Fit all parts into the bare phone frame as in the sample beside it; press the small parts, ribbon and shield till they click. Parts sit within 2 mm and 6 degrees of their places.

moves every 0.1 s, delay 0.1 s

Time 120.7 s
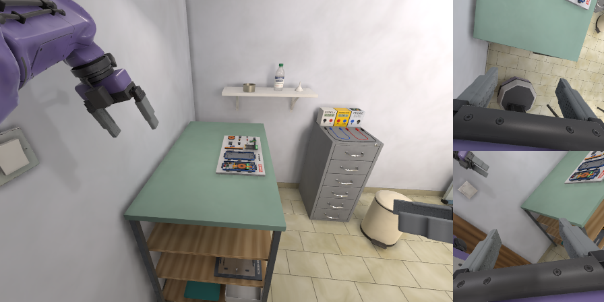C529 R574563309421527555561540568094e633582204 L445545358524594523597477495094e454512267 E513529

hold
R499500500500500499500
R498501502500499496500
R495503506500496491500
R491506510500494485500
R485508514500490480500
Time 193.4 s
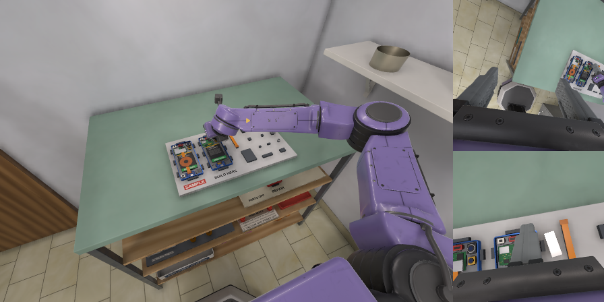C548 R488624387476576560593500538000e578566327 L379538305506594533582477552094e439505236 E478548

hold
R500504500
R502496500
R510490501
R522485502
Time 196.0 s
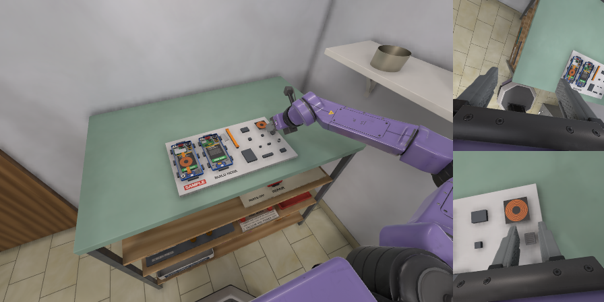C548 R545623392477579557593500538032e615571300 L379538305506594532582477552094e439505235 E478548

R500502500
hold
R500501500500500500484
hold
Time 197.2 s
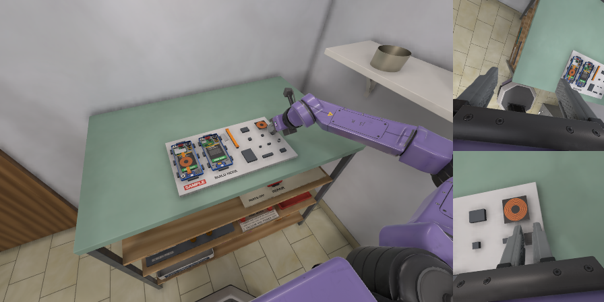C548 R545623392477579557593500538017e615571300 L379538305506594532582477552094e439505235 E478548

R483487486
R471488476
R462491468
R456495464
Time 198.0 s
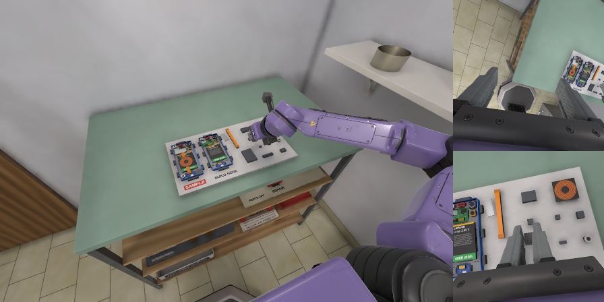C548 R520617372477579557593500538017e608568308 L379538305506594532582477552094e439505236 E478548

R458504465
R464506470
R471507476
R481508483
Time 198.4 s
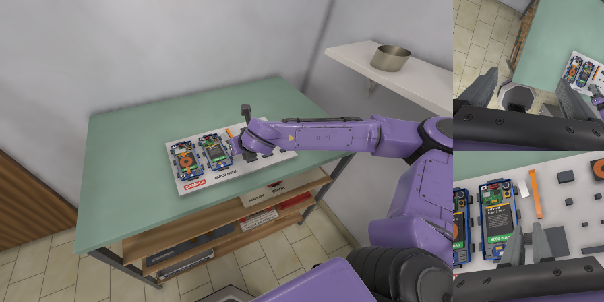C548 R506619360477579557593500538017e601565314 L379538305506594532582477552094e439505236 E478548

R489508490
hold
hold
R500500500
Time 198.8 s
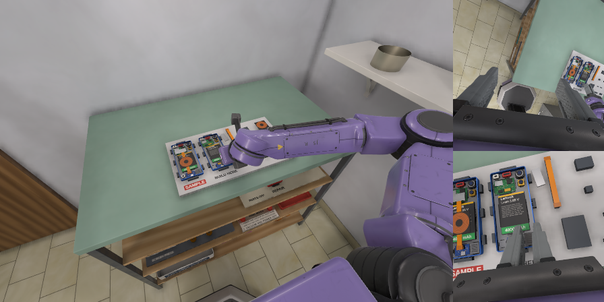C548 R501622355477579557593500538017e596564318 L379538305506594532582477552094e439505235 E478548

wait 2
R500503500
R500505500
R500506500500499500500
R500504500
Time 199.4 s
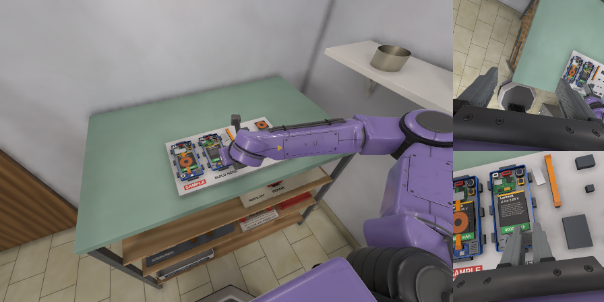C548 R501623356477579557593500538017e596565318 L379538305506594532582477552094e439505235 E478548

R500503500
hold
hold
R500500499500500500505
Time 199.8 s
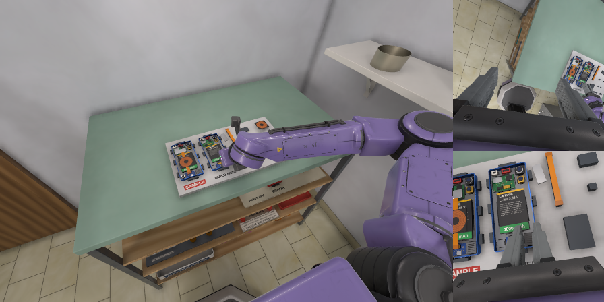C548 R501624356476579556592500539017e596565318 L379538305506594532582477552094e439505236 E478548

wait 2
R500500500
hold
R500498500
R500497500
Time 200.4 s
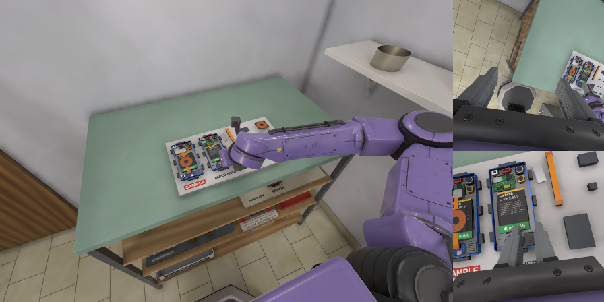C548 R501624355476579556592500539022e596565318 L379538305506594532582477552094e439505236 E478548

hold
R499499500
hold
R500500500500500500478
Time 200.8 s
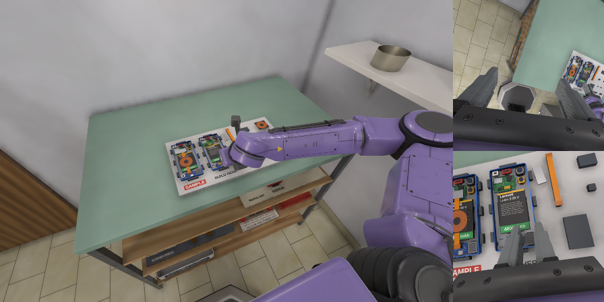C548 R501623355476579556592500539022e596565318 L379538305506594532582477552094e439505236 E478548

hold
R500500500
hold
R500501500
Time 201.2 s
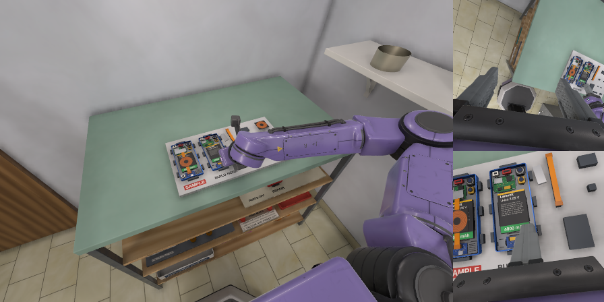C548 R501623355476579556592500539000e596565318 L379538305506594532582477552094e439505236 E478548

R500503500
R500505500
R500505500
R500506500
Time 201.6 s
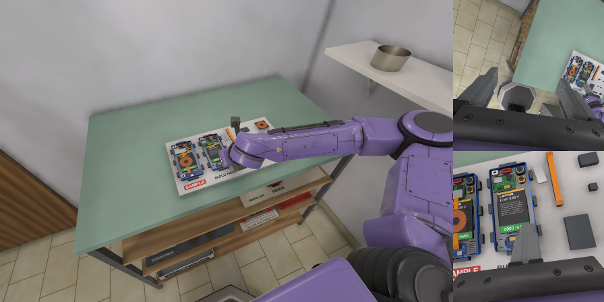C548 R501624356476579557592500539000e596565318 L379538305506594532582477552094e439505236 E478548

R500508500
R501510500
R500511500
R500512500
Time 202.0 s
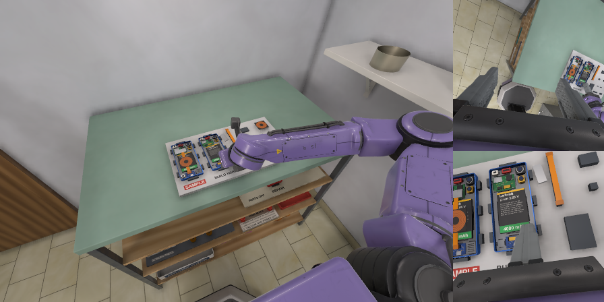C548 R501624356476578558592500539000e596566319 L379538305506594533582477552094e439505236 E478548

hold
hold
R500503500
R502495501
R509489505
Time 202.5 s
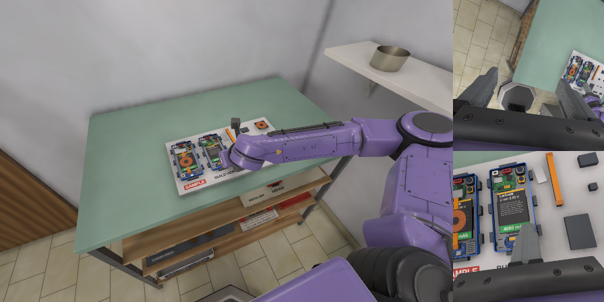C548 R501624356476578558592500539000e596566318 L379538305506594532582477552094e439505236 E478548

R519484510
R532485516
R541489522500501500526
R547493526
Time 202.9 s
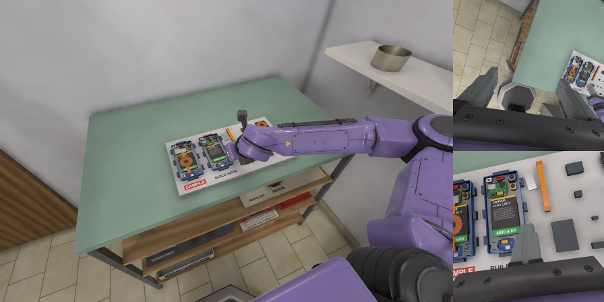C548 R509619360476579556592500539000e605566311 L379538305506594532582477552094e439505236 E478548

R550495527
R551497527
R551498527
R549500527
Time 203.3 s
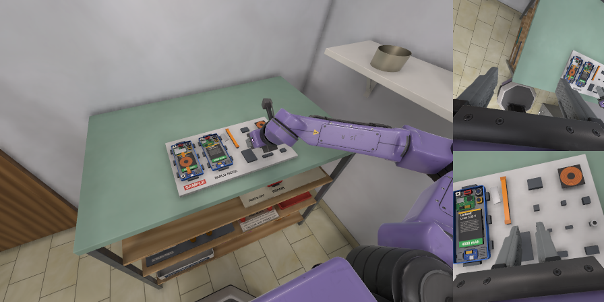C548 R528617370477579557592500538026e616571299 L379538305506594532582477552094e439505235 E478548

R547502525
R540504522
R532505517
R521506511
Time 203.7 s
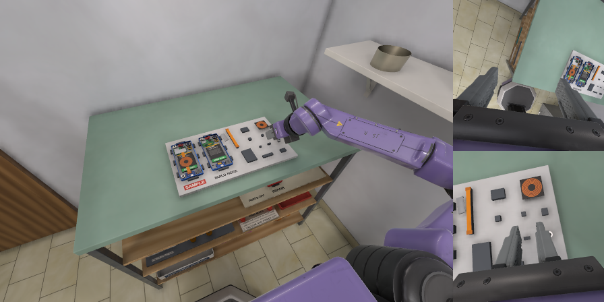C548 R545618379477579556592500538026e620574291 L379538305506594532582477552094e439505235 E478548

R512506506
R505505503499500499500
hold
hold
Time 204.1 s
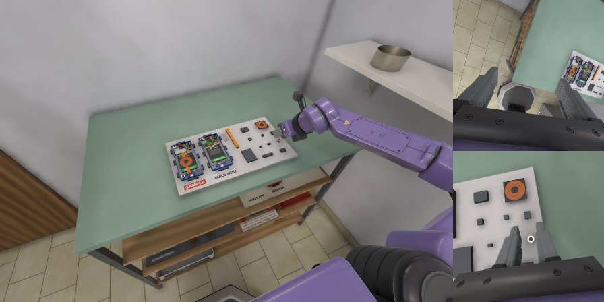C548 R549620382477579556593500538026e620575291 L379538305506594532582477552094e439505235 E478548

hold
R500504499
R500508499
R500509499
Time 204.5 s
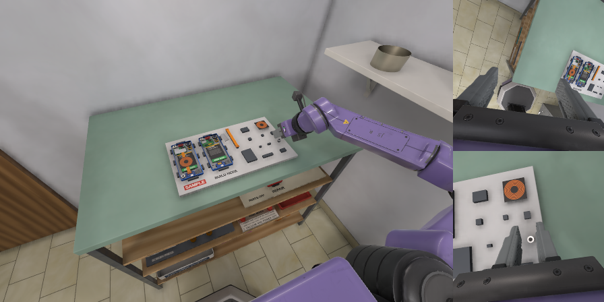C548 R549621382477580556592500538026e620575291 L379538305506594532582477552094e439505236 E478548

R500507500
hold
R500502500
hold
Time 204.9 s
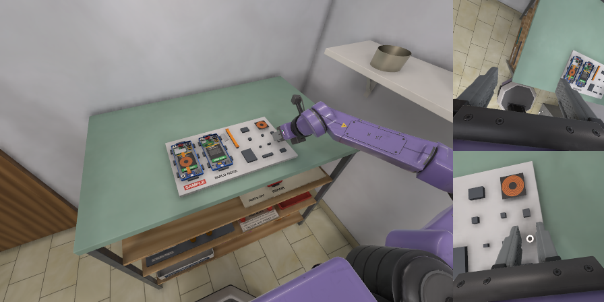C548 R549624382477580556592500538026e620575291 L379538305506594532582477552094e439505235 E478548

R500501500500500501484
hold
hold
R500500500500500500497
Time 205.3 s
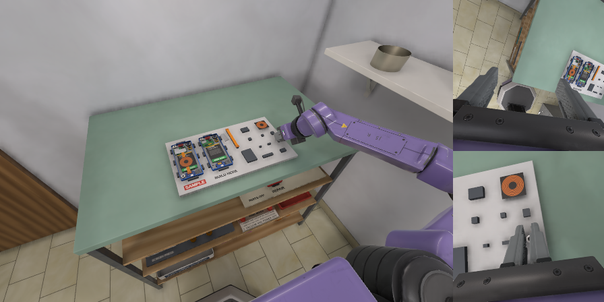C548 R549624382477580556592501538011e620575291 L379538305506594532582477552094e439505236 E478548

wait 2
R500499500
R500495500
R498491499
R491488495
R480488489
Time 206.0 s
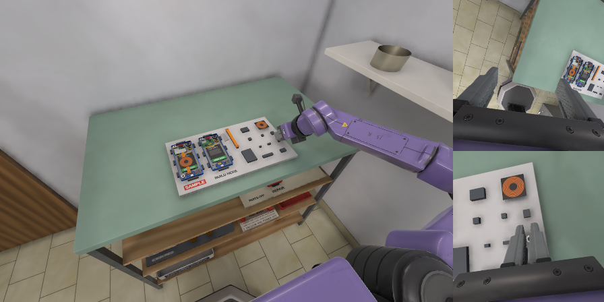C548 R549622381477580556593501538011e620575291 L379538305506594532582477552094e439505235 E478548

R467489483
R457492478
R450495475
R448497473
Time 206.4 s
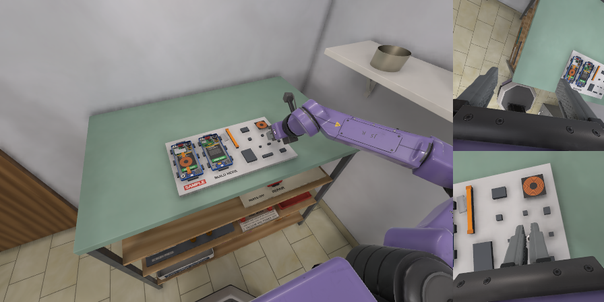C548 R538618376477580556593500538011e618573295 L379538305506594532582477552094e439505236 E478548

R447498473e476488531
R447499473e471489533
R447501473
R448501473
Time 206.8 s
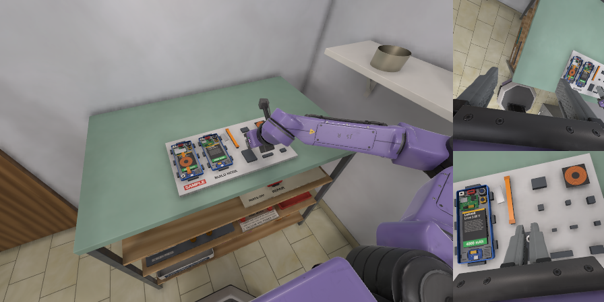C548 R518617366477580556593500538011e610568306 L379538305506594532582477552094e439505236 E478548

R449503473
R452504475
R459506479
R467507483
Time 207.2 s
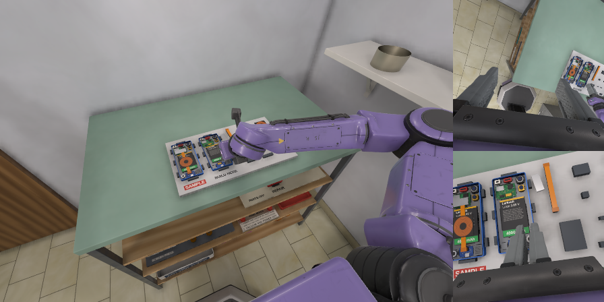C548 R497619355477580556593500538011e591562321 L379538305506594532582477552094e439505236 E478548

R478507489
R487506493
R495504497
hold
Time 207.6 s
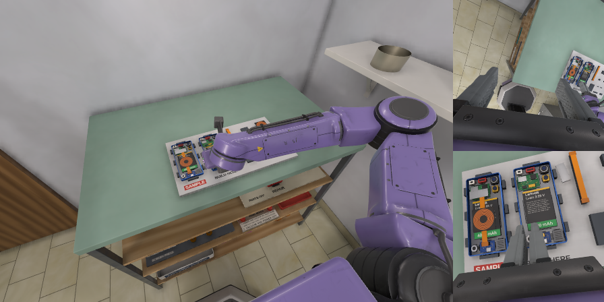C548 R489621351477580556593500538011e584561324 L379538305506594532582477552094e439505235 E478548

hold
hold
R500503500
R500505500
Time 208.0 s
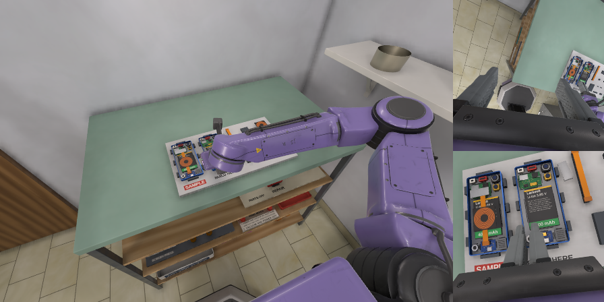C548 R489622351477580556593501538011e584562324 L379538305506594532582477552094e439505236 E478548

R500506500
R500504500
R500503499
hold
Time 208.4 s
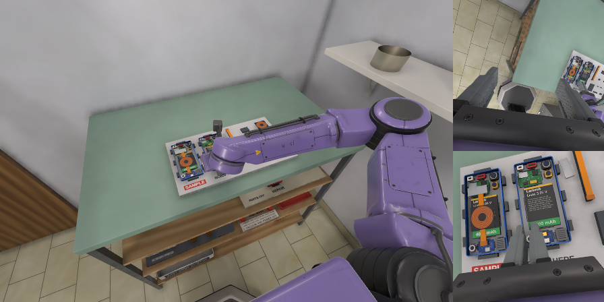C548 R489624351477580556592500538011e584562324 L379538305506594532582477552094e439505235 E478548

hold
R500500500500500500505
hold
hold
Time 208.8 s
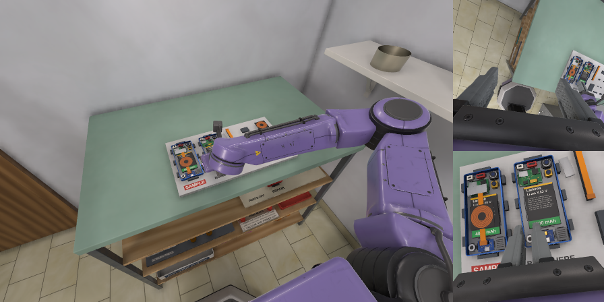C548 R489624350477580556592500538016e583562324 L379538305506594532582477552094e439505236 E478548

R501499501
R503498501500500500484
hold
hold
hold
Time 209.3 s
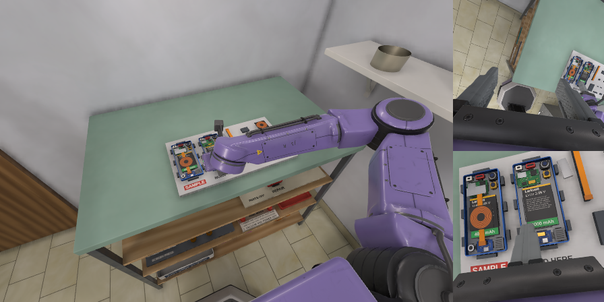C548 R489623351477580556592501538000e584562324 L379538305506594532582477552094e439505236 E478548

hold
R500502501
R500504500
R500505500
R500505500
R500507500
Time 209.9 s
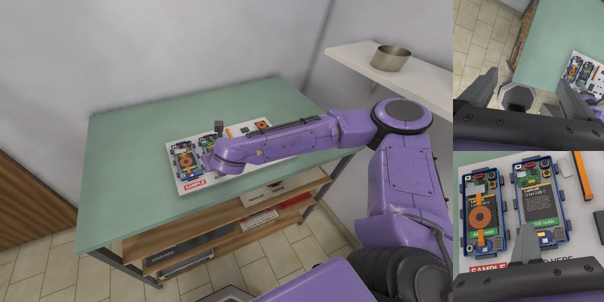C548 R489624351476579556592501538000e584563324 L379538305506594532582477552094e439505236 E478548

R500509500
R500511500
R500512500
R500512499
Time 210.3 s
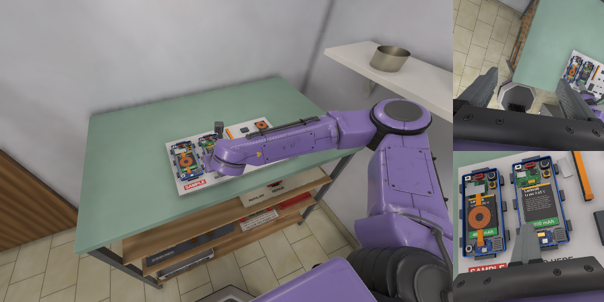C548 R489625352476579557592501538000e584563325 L379538305506594533582477552094e439505236 E478548

hold
hold
R500503499
R501494501
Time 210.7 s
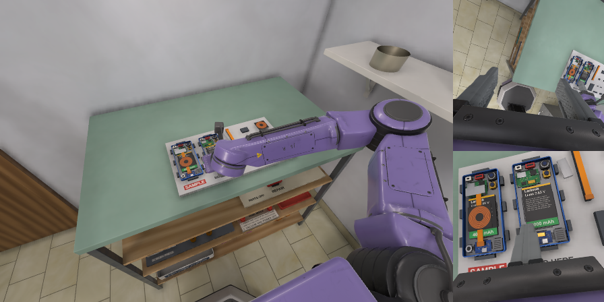C548 R489625352476578558593501538000e584563325 L379538305506594533582477552094e439505236 E478548

R504488510
R509482522500500500500
R517485536
R522489548501500500524
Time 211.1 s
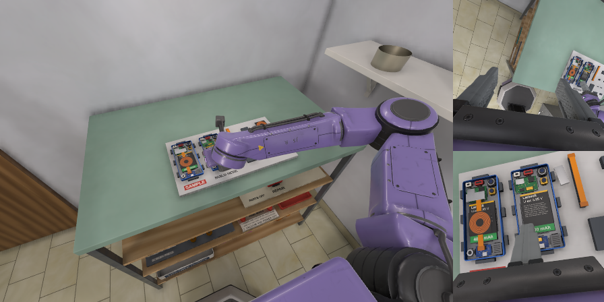C548 R492620356477579556592500538000e588562322 L379538305506594532582477552094e439505236 E478548

R524494555
R524498554e514510494
R521502546501500501500e509509496
R517504537e505507498
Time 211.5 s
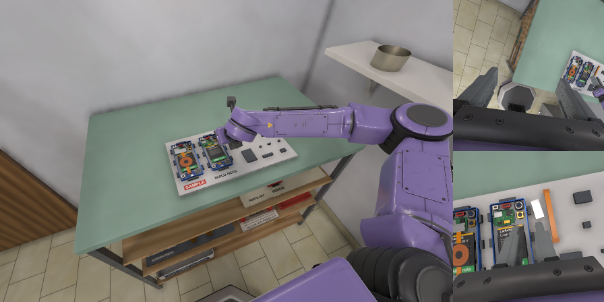C548 R499618374477579556592500538024e592563320 L379538305506594532582477552094e439505235 E478548

R511506525e501505500
R507507514501501500500
R503505506
R501502502501500500500
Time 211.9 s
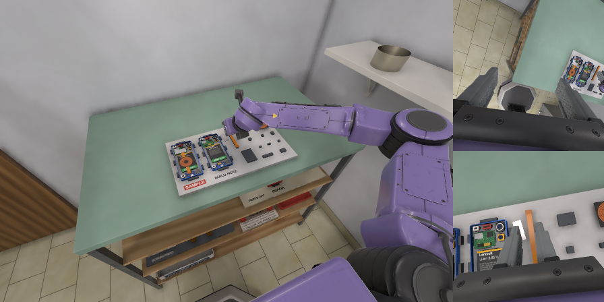C548 R504621385476578557593500538024e594566319 L379538305506594532582477552094e439505235 E478548

hold
hold
hold
R500504499
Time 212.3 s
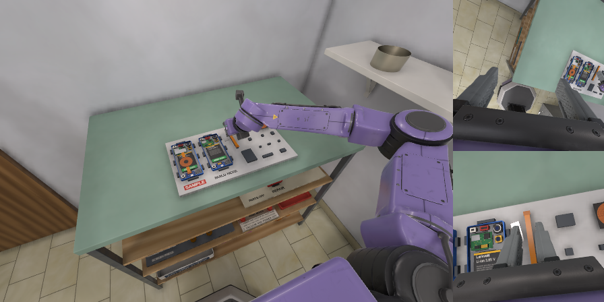C548 R505621385476578558593500538024e594566319 L379538305506594532582477552094e439505235 E478548

R500508499
R500509499
R500508500
hold
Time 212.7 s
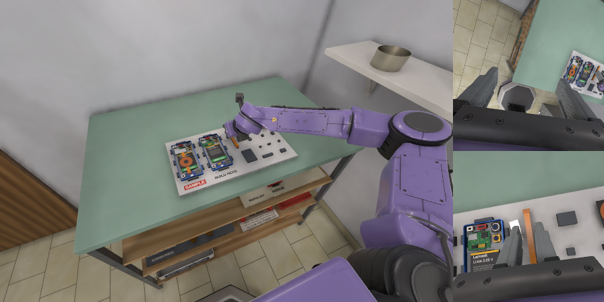C548 R505623385476578558593500538024e593567320 L379538305506594532582477552094e439505235 E478548

R500502500
hold
R500500500500500500485
hold
hold
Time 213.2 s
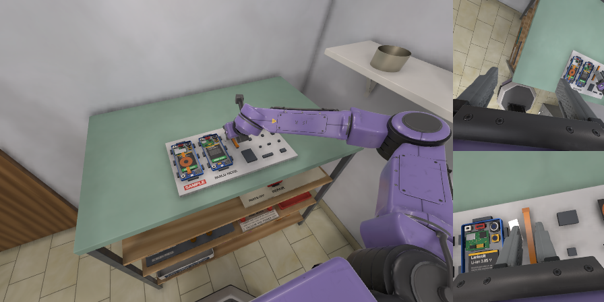C548 R505624385476578558593500538015e593567320 L379538305506594532582477552094e439505236 E478548

R500500500500500500497
hold
hold
R500499500
R500495500
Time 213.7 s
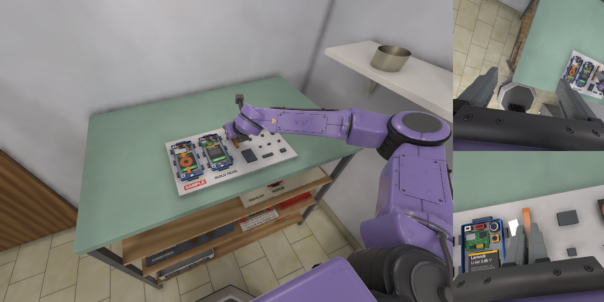C548 R505624385476578558593500538009e593567320 L379538305506594532582477552094e439505236 E478548

R499491498
R493488491
R485489481
R475492469
